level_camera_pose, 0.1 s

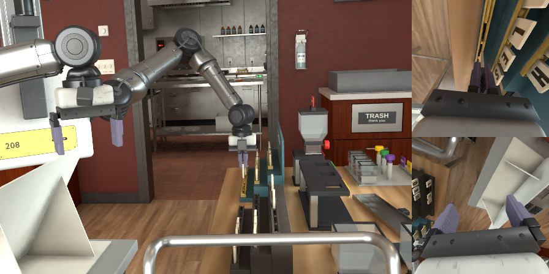R -223 151 760, 0 100 0, -89 0 -46, 94. L 115 389 1458, 0 100 -1, 99 0 -12, 5. Base. Camera 508, -1 19 98, 100 5 0
R444538440500600500411500454094 L529597615500600499599500488005 B500500500

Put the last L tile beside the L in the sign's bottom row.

L530598629500600500599500488000
